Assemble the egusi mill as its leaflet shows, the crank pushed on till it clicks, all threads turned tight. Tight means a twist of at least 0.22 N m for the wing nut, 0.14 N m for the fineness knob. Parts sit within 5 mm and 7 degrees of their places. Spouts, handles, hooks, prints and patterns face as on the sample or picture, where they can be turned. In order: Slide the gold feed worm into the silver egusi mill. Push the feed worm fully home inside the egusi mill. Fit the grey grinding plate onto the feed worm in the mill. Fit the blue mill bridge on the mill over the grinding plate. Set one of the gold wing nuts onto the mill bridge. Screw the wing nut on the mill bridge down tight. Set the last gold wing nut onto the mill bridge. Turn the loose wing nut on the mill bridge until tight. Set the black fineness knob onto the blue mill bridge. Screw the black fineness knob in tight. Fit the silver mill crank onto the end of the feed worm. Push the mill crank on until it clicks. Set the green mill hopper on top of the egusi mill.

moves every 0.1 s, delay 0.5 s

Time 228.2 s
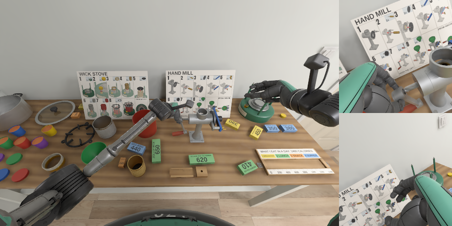C546 R573572345442557557570500571036t515521624i524572626m506572625r490540566l479539560e621562225 L510623356534594503499504400010t515471624i515437625m506455563r490457556l478458551e432594271 E500546

L506497500e501496505
L506498500
L507498499
L506499499
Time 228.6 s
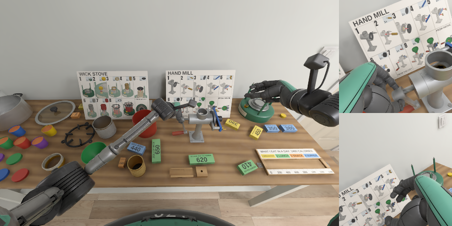C546 R573572345442557557570500571036t515521624i524572626m506572625r490540566l479539560e621562225 L513622356534594503499504400010t515471624i515437625m506455563r490457556l478458551e433593273 E500546

L506498499
L507498500500500499500
hold
L504498499
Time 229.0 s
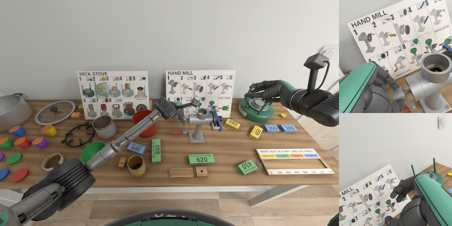C546 R573572345442557557570500571036t515521624i524572626m506572625r490540566l479539560e621562225 L515622356534594503499504400010t515471624i515437625m506455563r490457556l478458551e433592275 E500546

hold
hold
hold
L501499500500500500500
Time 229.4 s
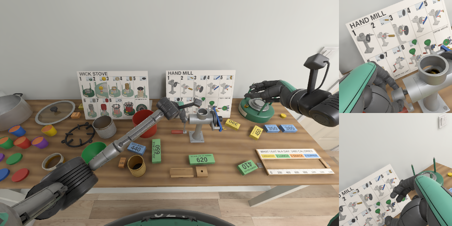C546 R573572345442557557570500571036t515521624i524572626m506572625r490540566l479539560e621562225 L517622356534594503500504400010t513471624i515437625m506455563r490457556l478458551e435592275 E500546

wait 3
L502499499t505482494i503519493
Lt502492498i501509498
Lt500501500i500499500
hold
Lt500501500i500499500
Lt500502500i500498500
Lt500504500i500497500
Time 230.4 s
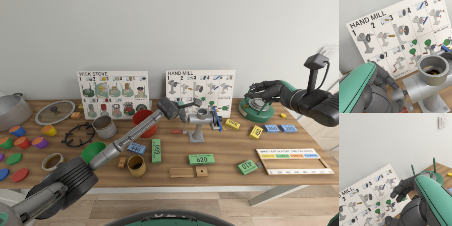C546 R573572345442557557570500571036t515521624i524572626m506572625r490540566l479539560e621562225 L516622356534594503500504400010t513471624i515437625m506455563r490457556l478458551e435592275 E500546

Lt501506500i500493499m500501505r500501504l500502504
Lt502505501i500494500m500501506l500501503
Lt502503500i500496500m500500506r500502507l501502506
Lm500500506r500501503l500500503
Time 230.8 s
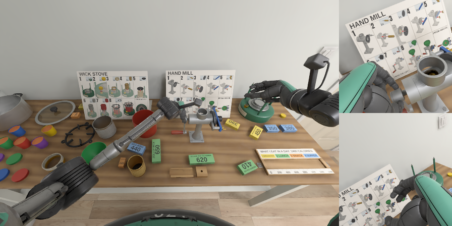C546 R573572345442557557570500571036t515521624i524572626m506572625r490540566l479539560e621562225 L517622356534594504500504400013t512473624i515435626m506455563r490457556l478458551e435592275 E500546

Lt501500500m500500505r500500502l500500503
Lm500501504r500500502l500500502
Lm500500502
Lr500500502
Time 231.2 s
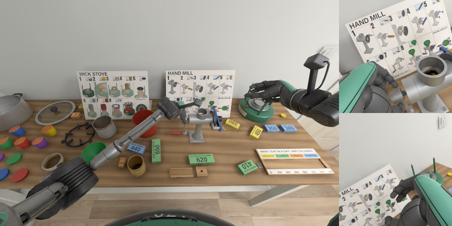C546 R573572345442557557570500571036t515521624i524572626m506572625r490540566l479539560e621562225 L517622356534594503500504400021t513478624i515429625m506456567r490458559l478459553e435592275 E500546

Lr500500502l501500501
L498500500
L493500499
L487500499500501498500t500496500i500504500r500500501l500501501
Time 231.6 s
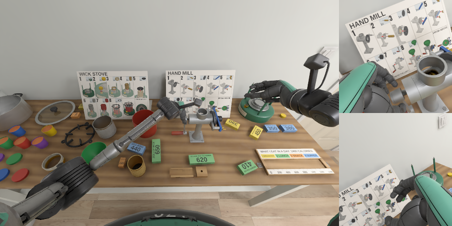C546 R573572345442557557570500571036t515521624i524572626m506572625r490540566l479539560e621562225 L517622356534594503500504400022t515479624i515427625m506456572r490459562l478460557e435592275 E500546

L484500499500501494500t500490500i500510500
L484500500499500489500t500488500i500512500
L488501500499500485500t500489500i501512500
L492502500499500483500t500497499i500504499
L495502500499500482500t500501500i500502500
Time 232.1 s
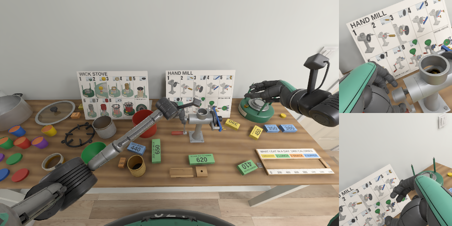C546 R573572345442557557570500571036t515521624i524572626m506572625r490540566l479539560e621562225 L516622356534594503500504400022t515479624i515427625m507457574r490459565l479460559e434592275 E500546

L496501500499500482500t500497500i500502500
L496502500498500482500t501496499i501505499l501500499
L496503500498500483500t500499500i500501500l501500500
L496502500499500486500t499500500i500501500
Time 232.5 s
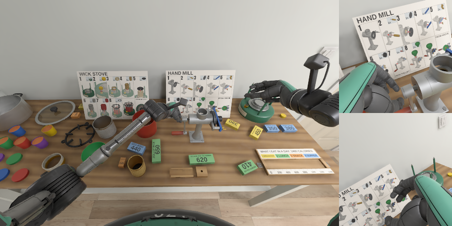C546 R573572345442557557570500571036t515521624i524572626m506572625r490540566l479539560e621562225 L510622356549587502500503400003t515466624i516440626m507457574r490459566l478461560e428594271 E500546

L497501500500500490500t500495499i500504499m500500499r500500499l500500499
L499500500500500494500t500498500i500500501m500500501r500501500l499500500
Lt501497499i501504499m499500500l500500499
Lt500502501i500497501m500500501r500500501l500500501
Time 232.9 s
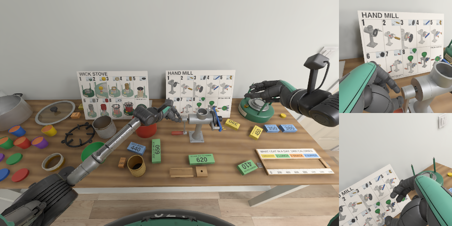C546 R573572345442557557570500571036t515521624i524572626m506572625r490540566l479539560e621562225 L510622356568573501500501400000t515464624i516444625m507456574r490459566l479461559e423596265 E500546

Lt500499501i500504500
Lt500498501
Lt500496500
Lt500496500
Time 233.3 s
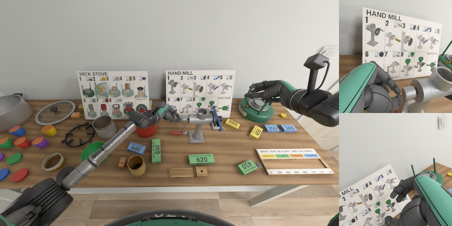C546 R573572345442557557570500571036t515521624i524572626m506572625r490540566l479539560e621562225 L509622356577564500500500400000t515462624i516445626m506457574r490460566l478461559e421596263 E500546

Lt500495498i501507498m500500499r500500499l500500499
Lt501490497i502512496m500500497r500500497l501500497
Lt500493497i501508497
Lt500495499i501505499m500500497r500500497l501499497
